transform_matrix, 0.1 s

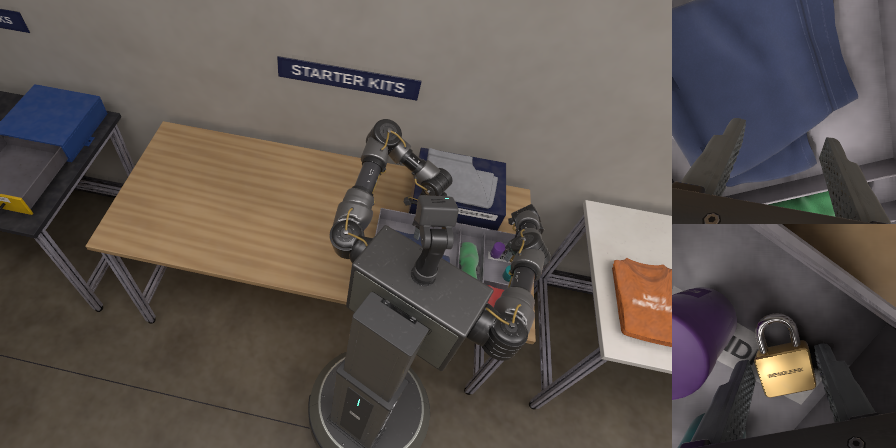R 677 -180 22, -1 0 -100, 94 -34 0, 48. L 440 150 178, 0 0 -100, 100 -9 0, 60. Base. Camera -650 -149 1681, 49 31 -81, 59 -81 5
right matrix: 0.342 0.940 -0.006 0.677 0.940 -0.342 -0.004 -0.180 -0.006 -0.004 -1.000 0.022; gripper: 0.048
left matrix: 0.089 0.996 0.002 0.440 0.996 -0.089 -0.003 0.150 -0.003 0.003 -1.000 0.178; gripper: 0.060
base: 0.000 0.000 0.000

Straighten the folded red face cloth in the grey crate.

right matrix: 0.342 0.940 -0.005 0.678 0.940 -0.342 -0.004 -0.180 -0.005 -0.003 -1.000 0.052
